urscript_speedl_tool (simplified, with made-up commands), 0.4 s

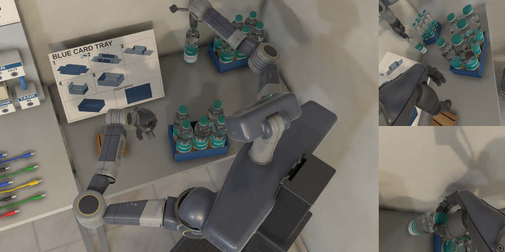R 112 1420 1423, 0 100 0, 3 0 100, 23, tips 15 23 124, 24 61 125, 6 62 125, -10 41 58, -21 40 52. L -62 1443 907, 0 100 0, -55 0 -83, 42, tips 15 -18 125, 24 -75 126, 7 -75 126, -10 -40 66, -22 -39 60. Base. Camera 1635, 6 84 54, 100 -7 0

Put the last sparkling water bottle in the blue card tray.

right: speedl(in_tool([-0.016, -0.159, -0.072, 0.01, -0.01, -0.40]), a=5)
right: rq_move(232)
right: set_thumb([0.000, 0.015, -0.005])
right: set_index([-0.001, -0.005, -0.001])
right: set_middle([-0.003, -0.006, -0.003])
right: set_ring([-0.001, 0.004, -0.003])
right: set_little([-0.001, 0.003, -0.002])
left: speedl(in_tool([0.001, 0.001, -0.001, 0.00, 0.00, 0.00]), a=5)
left: rq_move(143)
left: set_thumb([0.000, 0.000, 0.000])
left: set_index([0.000, 0.000, 0.000])
left: set_middle([0.000, 0.000, 0.000])
left: set_ring([0.000, 0.000, 0.000])
left: set_little([0.000, 0.000, 0.000])
set_base([0.000, 0.000, 0.000])
